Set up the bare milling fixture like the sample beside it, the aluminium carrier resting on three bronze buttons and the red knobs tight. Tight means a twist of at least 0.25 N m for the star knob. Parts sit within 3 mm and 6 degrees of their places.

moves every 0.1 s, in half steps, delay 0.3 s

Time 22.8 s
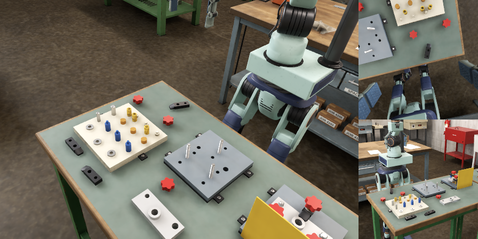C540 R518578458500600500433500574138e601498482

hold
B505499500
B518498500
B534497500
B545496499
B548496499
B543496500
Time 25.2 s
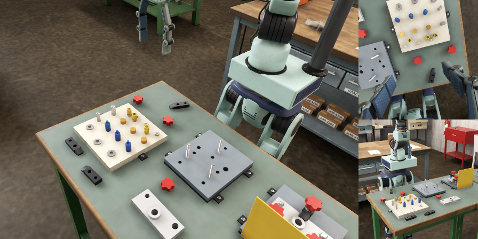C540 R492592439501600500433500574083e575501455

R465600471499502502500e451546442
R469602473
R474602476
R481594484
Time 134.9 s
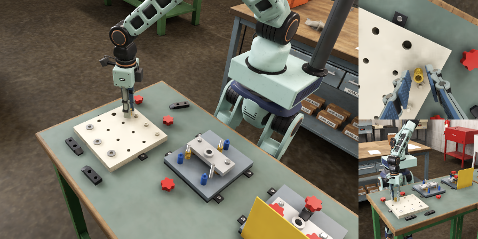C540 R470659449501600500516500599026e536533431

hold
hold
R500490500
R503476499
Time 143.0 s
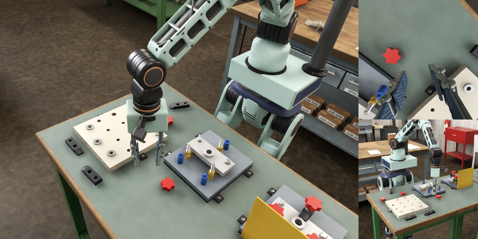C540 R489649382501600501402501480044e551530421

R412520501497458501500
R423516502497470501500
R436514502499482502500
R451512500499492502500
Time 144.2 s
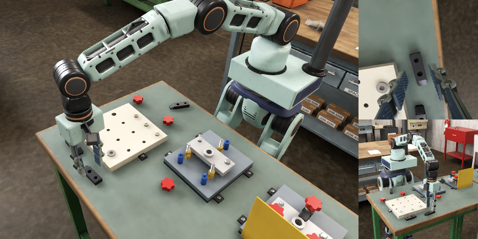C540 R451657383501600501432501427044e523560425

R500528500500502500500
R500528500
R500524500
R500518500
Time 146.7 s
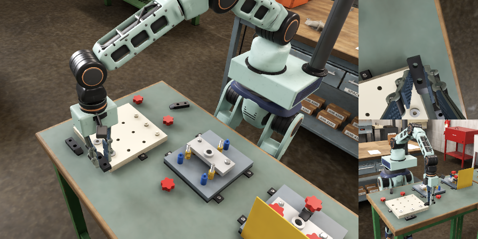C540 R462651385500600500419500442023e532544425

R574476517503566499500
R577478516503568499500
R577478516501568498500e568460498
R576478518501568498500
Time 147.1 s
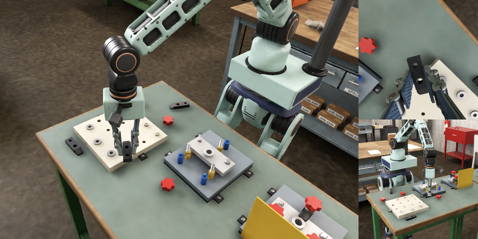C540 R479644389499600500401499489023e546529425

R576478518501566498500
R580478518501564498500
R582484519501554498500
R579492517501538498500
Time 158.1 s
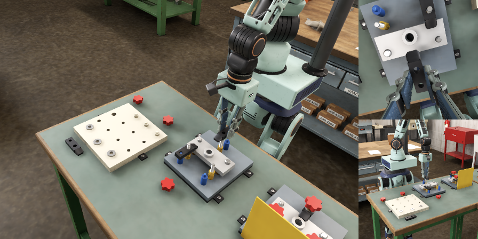C540 R549641408500600501434500575023e589502445

R500514500
R502512501
R502510501
hold
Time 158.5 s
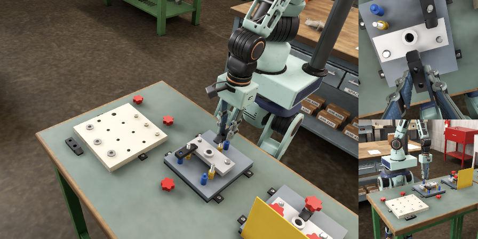C540 R549644408500600501434499575023e588504442

R500500500500498500500
hold
hold
R500506500
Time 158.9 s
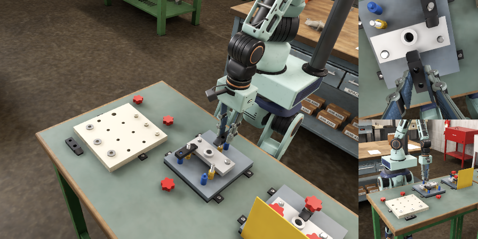C540 R549646408500600501434499575023e588504441

R500514500
R500522500
R500526500
R500522500
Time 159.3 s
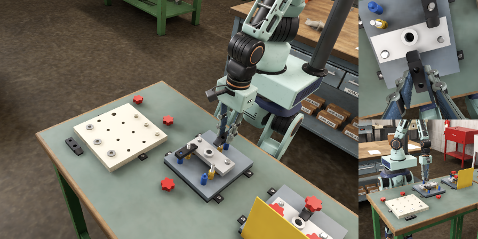C540 R549647408500600501433499575023e587504441

R498512499
R500504500
hold
hold
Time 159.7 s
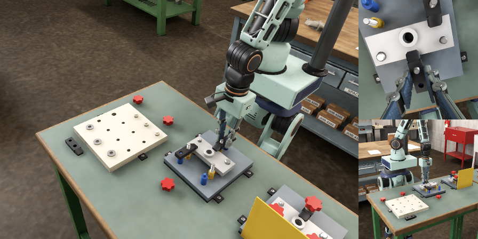C540 R549652408500600501433499575023e586507436

R500500500500500500517
hold
hold
hold
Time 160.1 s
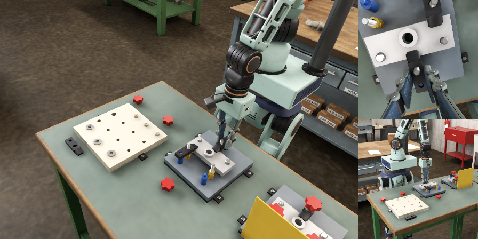C540 R549652408500600501433499575023e585507436

hold
hold
hold
hold
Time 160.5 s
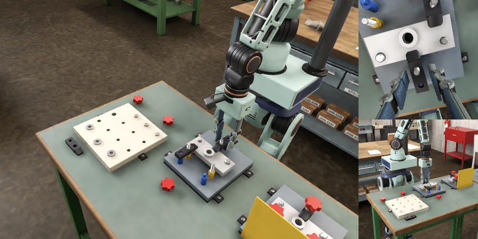C540 R549652408500600501434499575040e585507436

R500490500
R500478500e516492517
R495458502e518484531
R484444501500502500494
R460446500500504500500
R438460503500508500500
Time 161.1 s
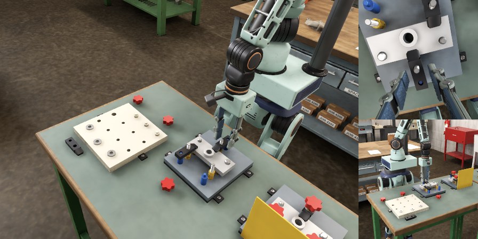C540 R549649408500600501433500575040e587506437

R413476503502518501500
R397492504502526501500
R394508502500536500500
R391516503500544500500
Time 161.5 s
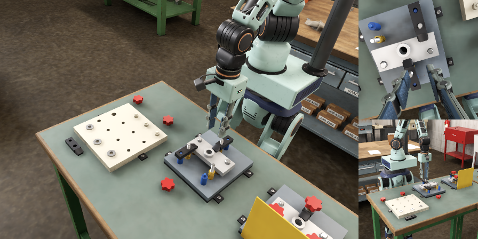C540 R539638409500600500437500578034e587503444

R391518503499550502500
R394518502499552502500e447548444
R393518504499554502500
R395520503499550502500
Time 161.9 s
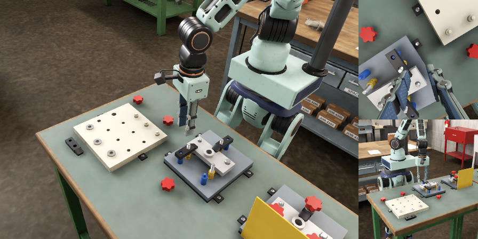C540 R515640410501600501462499593034e577509434

R395520503501550503500
R395520503501552503500
R395520503499552502500
R395518503499552502500
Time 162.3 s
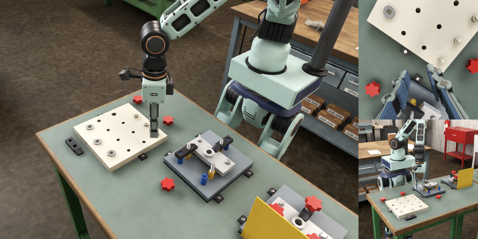C540 R492644410501600501502499600034e563521423

R394518502499552502500
R392520502499550502500
R393520504498544504500
R395518503498538504500
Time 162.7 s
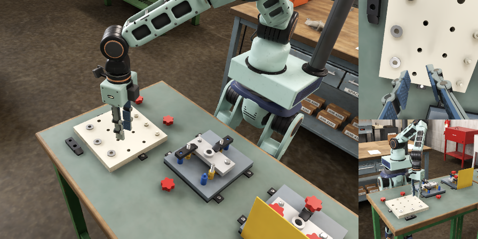C540 R468649411501600502541498591034e548536417

R405516502499528502500
R416514503499520502500
R429512503
R446508500498504504500
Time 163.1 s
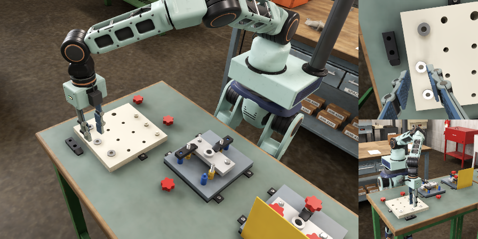C540 R443653412501600502569498572034e526558422

R462504499
R479502498
R489502499
R496500498
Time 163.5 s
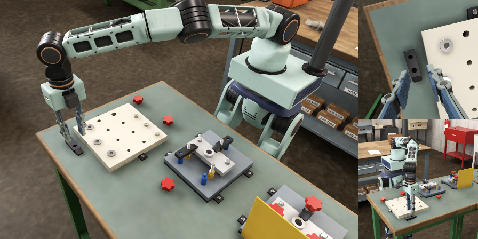C540 R431656413501600502573498568034e515572431

hold
hold
R498506499500500500505
R498514499
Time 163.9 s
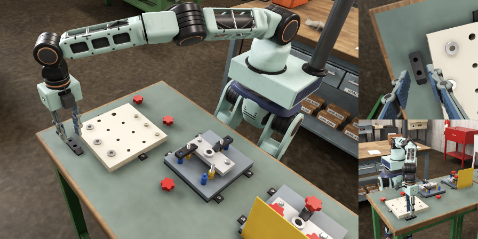C540 R430656413500600501573499568034e514573432

R498526499
R500534500
R499534502
R499530502
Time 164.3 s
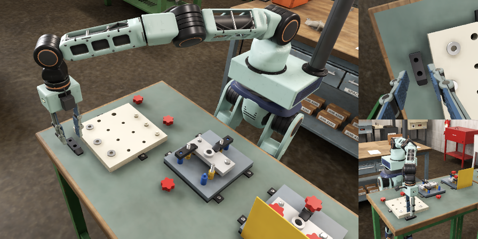C540 R430658412500600501573499568039e514574433

R500522500
R500514500
R500510500498500499500
hold
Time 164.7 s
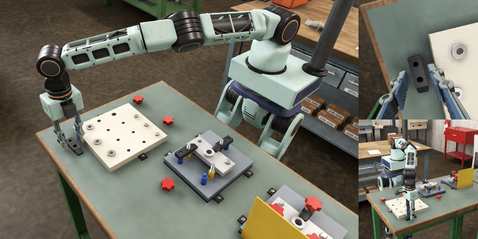C540 R430665412500600501573499568039e513578433

hold
R500500500500500500461
hold
hold
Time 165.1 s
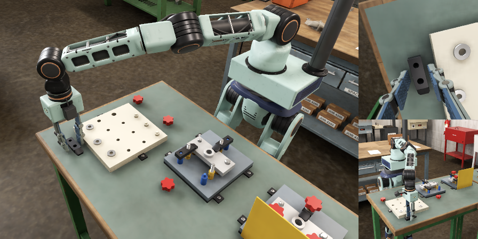C540 R430666412501600500573499568039e513580434

hold
hold
hold
hold
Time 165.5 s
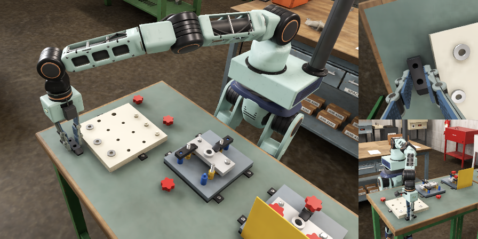C540 R430666413501600500573499568024e513580434

hold
R500490500
R503478499
R508458497
R518442496e525450472
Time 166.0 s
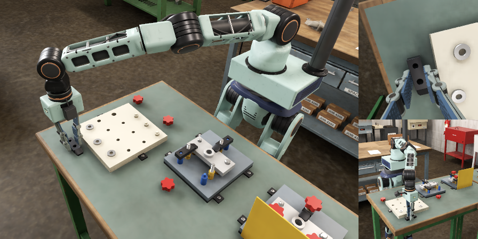C540 R430666412501600500573499568023e513580434

R539436488502494501500
R562438480502486501500
R581448476502478501500
R592460472501468498500
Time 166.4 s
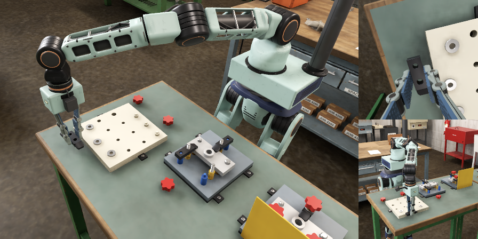C540 R434655411500600500572500570023e519568427

R598472471502458496500
R598480469501452498500
R600484470501448498500e577438480
R600482470501446498500e573444488
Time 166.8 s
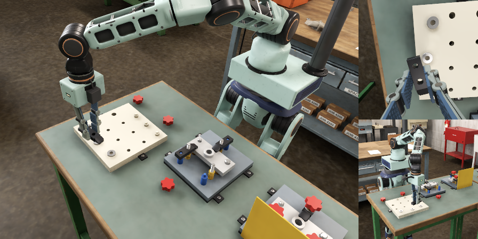C540 R450646406499600500557500582023e532552419

R596484470501448498500
R596484470501448498500
R598484469501446498500
R598484471501448498500
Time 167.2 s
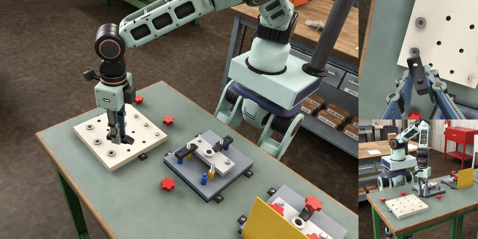C540 R472643399499600500522500598023e549538415

R598484471501448498500
R600484470501448498500
R598484469501448498500e558464518
R598486469501450498500
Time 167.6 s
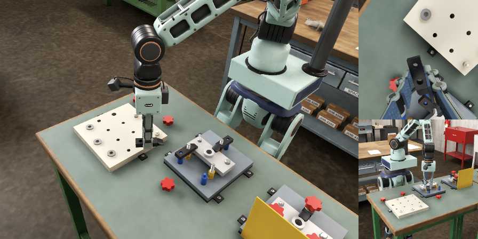C540 R493639393500600500481500598023e563526417

R598486471501460498500
R593488471500468500500
R587496474500478500500
R572506478501488498500
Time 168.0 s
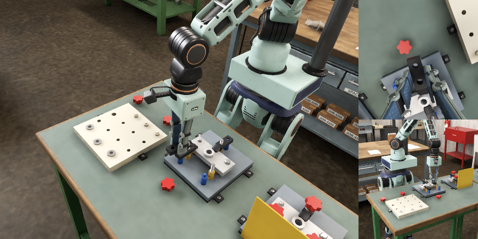C540 R517636385500600501444499583023e579516423

R553518484501494498500
R532526489
R516526495
R505518498
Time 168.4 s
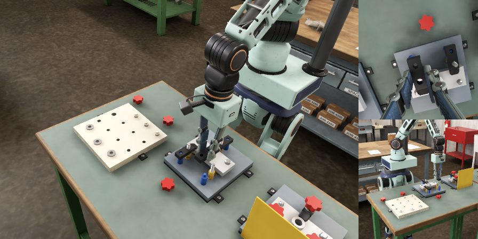C540 R532636380499600501434499575023e585513426

hold
R499500502
hold
hold
